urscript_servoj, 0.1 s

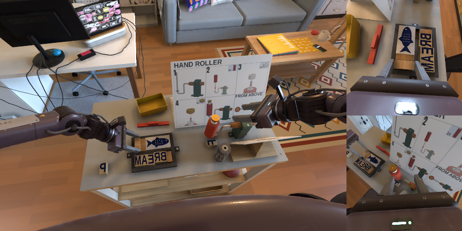R joints 107 106 -119 130 -42 1 -109, 421 -289 215, 51 44 -74, 64 -77 -1, 54. L joints 76 50 -114 97 -30 13 -134, 441 101 45, 1 -60 -80, -100 -1 0, 57. Torso joints 844. Base. Head -8 56. Camera 125 -10 693, 55 -8 -83, -14 -99 0
servoj([1.8638, 1.8467, -2.0828, 2.2715, -0.7401, 0.0246, -1.9009]) # right
rq_move(129) # right
servoj([1.3268, 0.8691, -1.9880, 1.7009, -0.5239, 0.2244, -2.3393]) # left
rq_move(124) # left
set_torso([0.844])
set_base([0.000, 0.000, 0.0000])
set_head([-0.1402, 0.9763])

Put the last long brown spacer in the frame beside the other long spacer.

servoj([1.8639, 1.8442, -2.0833, 2.2690, -0.7395, 0.0256, -1.9003]) # right
servoj([1.3133, 0.8586, -1.9905, 1.6830, -0.5124, 0.2318, -2.3482]) # left
rq_move(146) # left
set_base([0.000, 0.000, -0.0004])
